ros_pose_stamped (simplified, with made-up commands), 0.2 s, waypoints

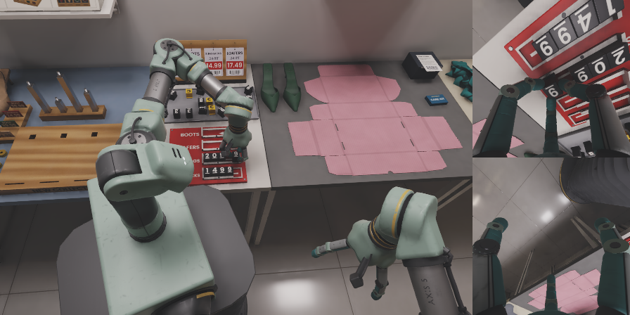R 412 -185 255, 0 0 -100, 0 100 0, 142, tips 0 -82 147, 71 41 147, -71 41 147. L 347 303 44, 1 0 -100, -94 35 -1, 27, tips 0 22 146, 18 -10 147, -19 -11 146. Base. Camera 76 -242 915, 25 50 -83, 92 -39 4
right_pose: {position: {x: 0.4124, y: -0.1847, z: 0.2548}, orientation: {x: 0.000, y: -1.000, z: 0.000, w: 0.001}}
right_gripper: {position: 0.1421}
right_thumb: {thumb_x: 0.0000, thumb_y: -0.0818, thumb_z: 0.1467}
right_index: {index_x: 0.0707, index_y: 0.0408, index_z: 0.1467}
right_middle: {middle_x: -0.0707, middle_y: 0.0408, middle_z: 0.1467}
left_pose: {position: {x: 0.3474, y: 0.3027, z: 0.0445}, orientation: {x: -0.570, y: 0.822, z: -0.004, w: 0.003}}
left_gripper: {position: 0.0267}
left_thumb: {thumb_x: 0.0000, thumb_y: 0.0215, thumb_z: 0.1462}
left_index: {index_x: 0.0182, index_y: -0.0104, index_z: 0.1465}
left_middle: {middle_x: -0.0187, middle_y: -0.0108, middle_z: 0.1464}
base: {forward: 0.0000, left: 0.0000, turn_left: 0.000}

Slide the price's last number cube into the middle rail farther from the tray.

right_pose: {position: {x: 0.4122, y: -0.1845, z: 0.2549}, orientation: {x: 0.000, y: -1.000, z: 0.000, w: 0.001}}
left_pose: {position: {x: 0.3465, y: 0.3035, z: 0.0383}, orientation: {x: -0.570, y: 0.822, z: -0.004, w: 0.004}}
left_gripper: {position: 0.0256}
left_thumb: {thumb_x: 0.0000, thumb_y: 0.0225, thumb_z: 0.1461}
left_index: {index_x: 0.0190, index_y: -0.0107, index_z: 0.1465}
left_middle: {middle_x: -0.0199, middle_y: -0.0107, middle_z: 0.1465}
base: {forward: -0.0001, left: 0.0002, turn_left: -0.001}
